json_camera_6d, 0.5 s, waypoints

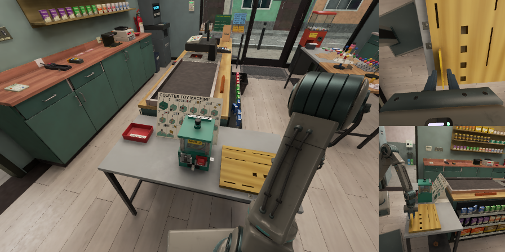R 431 269 696, 0 75 66, 22 -65 73, 24. Base. Head -1 41. Camera 734, 0 -75 -66
{"arm": {"position": [0.431, 0.269, 0.696], "rotation": [-0.976, -0.145, 0.165, 0.220, -0.647, 0.730], "gripper": 0.024}, "base": [0.000, 0.000, 0.000], "head": [-0.025, 0.724]}

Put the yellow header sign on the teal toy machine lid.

{"arm": {"position": [0.431, 0.289, 0.713], "rotation": [-0.975, -0.145, 0.166, 0.221, -0.648, 0.729], "gripper": 0.024}, "base": [0.000, 0.000, 0.000], "head": [-0.028, 0.725]}
